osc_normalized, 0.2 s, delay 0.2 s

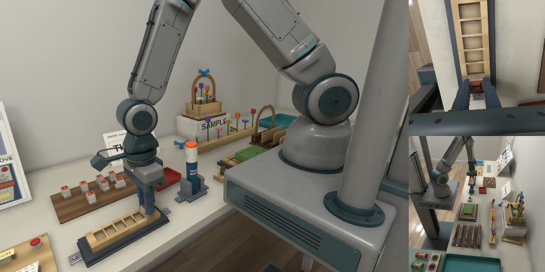R 280 366 45, 1 0 -100, 100 1 1, 21. Base. Camera -141 550 385, 71 -62 -34, -66 -75 0

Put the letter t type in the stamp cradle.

[0.000, 0.001, 0.002, 0.000, 0.000, 0.000, 0.42, 0.000, 0.000, 0.000]
